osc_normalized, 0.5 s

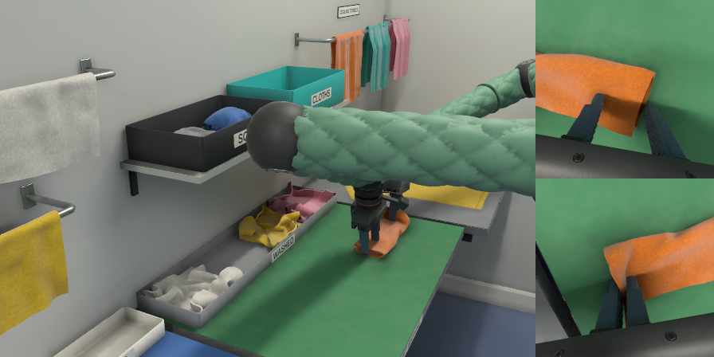R 599 -307 28, 1 19 -98, 0 98 19, 7. L 602 -112 29, -1 -19 -98, 11 98 -19, 50. Base. Camera 206 1148 684, 46 -82 -34, -88 -48 -1

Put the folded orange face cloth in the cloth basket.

[0.000, 0.000, 0.000, 0.000, 0.000, 0.000, 0.89, 0.005, -0.003, -0.071, 0.000, 0.000, 0.000, 0.09, 0.000, 0.000, 0.000]
